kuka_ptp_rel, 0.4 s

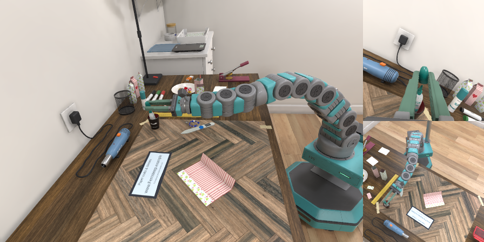R joints 16 15 2 13 74 -9 84, 854 -415 876, 71 -70 -2, -65 -66 37, 18. Torso joints 201. Camera 1152 317 1288, -44 -72 -54, -82 57 -9

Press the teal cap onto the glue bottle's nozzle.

PTP_REL {A1 -0.10, A2 -0.03, A3 -0.03, A4 0.03, A5 0.02, A6 -0.05, A7 0.04}
GRIP(0.0)
